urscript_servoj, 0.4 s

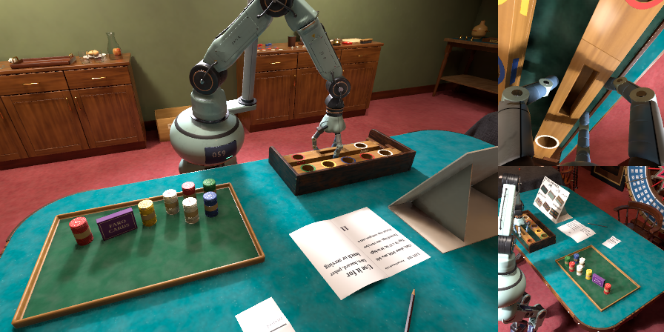R joints -46 33 108 -15 32 -109, 310 344 36, 2 0 -100, -98 22 -2, 76, tips 0 -47 147, 38 25 147, -35 28 147. Torso joints 218. Base. Camera 1025 -402 558, -76 41 -51, 48 88 -2
servoj([-0.7943, 0.5822, 1.8850, -0.2694, 0.5566, -1.9046])
rq_move(119)
set_thumb([0.000, -0.047, 0.147])
set_index([0.038, 0.025, 0.147])
set_middle([-0.035, 0.028, 0.147])
set_torso([0.218])
set_base([0.000, 0.000, 0.0000])

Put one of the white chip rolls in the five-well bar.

servoj([-0.7958, 0.5704, 1.8859, -0.2661, 0.5675, -1.9077])
rq_move(99)
set_thumb([0.000, -0.049, 0.147])
set_index([0.043, 0.025, 0.147])
set_middle([-0.041, 0.024, 0.147])
set_base([0.000, 0.000, -0.0003])
